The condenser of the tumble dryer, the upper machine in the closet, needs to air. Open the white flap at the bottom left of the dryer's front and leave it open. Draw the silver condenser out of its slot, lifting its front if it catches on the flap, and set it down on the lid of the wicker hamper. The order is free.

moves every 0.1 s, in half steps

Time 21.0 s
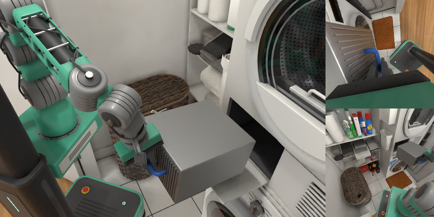C542 R489655357519598511416522450011e411555405

R464494558506464490500
R465494560506462490500
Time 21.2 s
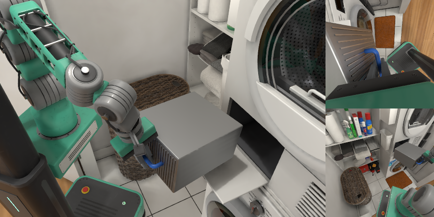C542 R485655362518597513424522439011e408555408

R466498564507462491500
R473504573507466491500
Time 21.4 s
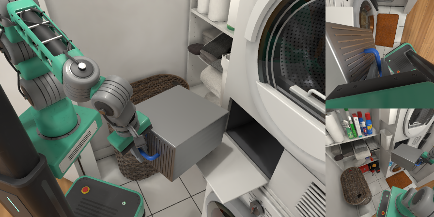C542 R482655369516598515434522428011e405554412

R483512586511468491500
R493520599513470490500
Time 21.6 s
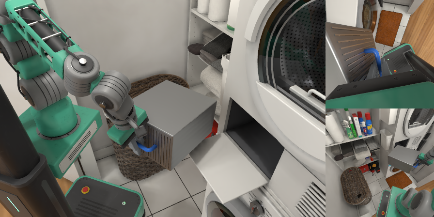C542 R480657377515598516442522421011e401554415

R500528611517468490500
R504530614517470490500
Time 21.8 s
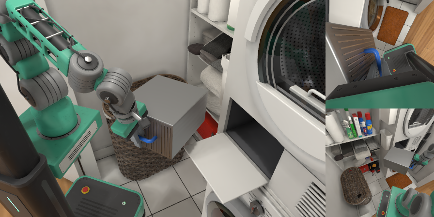C542 R479660387514597519452523416011e399554417

R506532617520470491500
R506532617520472491500
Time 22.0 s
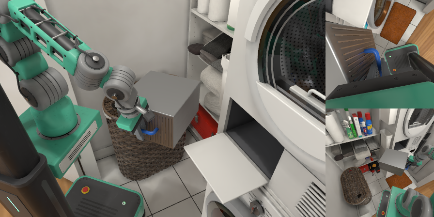C542 R480664399513597522461526412011e398555418

R504532618521470492500
R506532617519470493500
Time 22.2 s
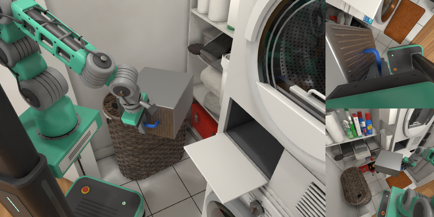C542 R481668410512596526470528409011e398555418

R506534617519472493500
R508536616518474494500
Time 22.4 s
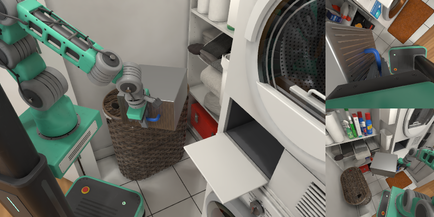C542 R481671419510596527478529407011e400555418

R507538614517476497500
R509538611515478498500
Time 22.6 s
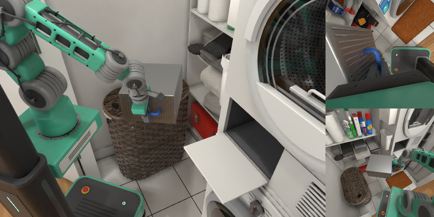C542 R482675430508595528486529405011e403556418

R508540613516478500500
R510538612515478498500
